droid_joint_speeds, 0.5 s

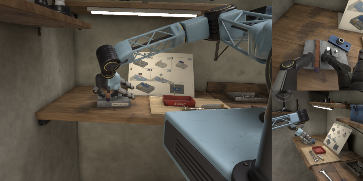R joints 19 75 74 110 53 -77 14, 791 291 63, 70 -6 -71, -7 -100 2, 25, tips 0 -25 176, 30 125 157, 0 23 178, -30 124 157. Torso joints 537. Base. Camera -182 380 326, 94 -23 -24, -23 -97 4

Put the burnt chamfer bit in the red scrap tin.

[-0.01, 0.00, -0.01, 0.00, -0.01, 0.01, 0.01, 0.84, 0.000, 0.000, 0.000, 0.000, 0.000, 0.000, 0.000, 0.000, 0.000, 0.000, 0.000, 0.000, 0.000, 0.000, 0.000, 0.000]
